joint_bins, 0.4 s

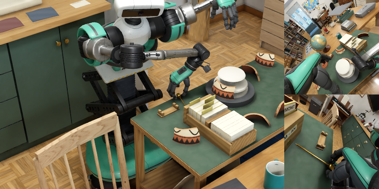R joints 123 -5 -102 85 -68 115 10, 424 46 15, 0 0 -100, -22 -97 0, 27, tips 15 26 124, 24 68 125, 6 67 125, -10 40 66, -21 39 59. L joints 155 69 -80 113 103 -104 43, 427 252 323, 0 0 -100, -100 8 0, 96, tips 15 12 123, 21 -106 124, 4 -106 125, -13 -107 122, -28 -104 102. Torso joints 106. Base. Camera 1819 -1005 1235, -70 43 -57, 53 85 -2

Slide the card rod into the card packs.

128 128 128 128 128 128 128 44 128 132 128 128 124 128 128 124 128 128 128 128 128 128 128 128 128 128 128 128 128 128 255 128 128 128 128 128 128 128 128 128 128 128 128 128 128 128 128 128 128 128
